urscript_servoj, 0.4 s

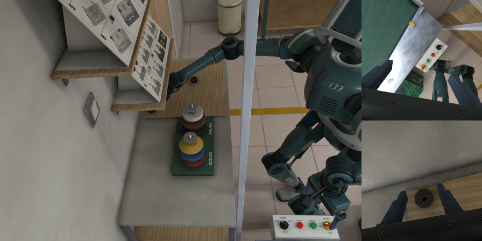R joints 79 43 -91 52 -125 44 51, 710 -460 865, 64 -29 -71, -41 -91 0, 58. L joints -15 108 25 120 110 -89 36, 349 361 1012, 0 0 -100, 0 -100 0, 110. Torso joints 346. Base. Camera 781 654 1906, -13 -66 -74, -94 31 -12
servoj([1.3798, 0.7569, -1.5964, 0.9144, -2.1793, 0.7680, 0.8884]) # right
rq_move(120) # right
servoj([-0.2560, 1.8916, 0.4290, 2.0894, 1.9172, -1.5508, 0.6255]) # left
rq_move(0) # left
set_torso([0.346])
set_base([0.000, 0.000, 0.0000])

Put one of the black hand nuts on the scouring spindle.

servoj([1.3367, 0.7351, -1.5955, 0.8693, -2.1792, 0.7091, 0.8726]) # right
servoj([-0.2553, 1.8908, 0.4286, 2.0897, 1.9169, -1.5515, 0.6255]) # left
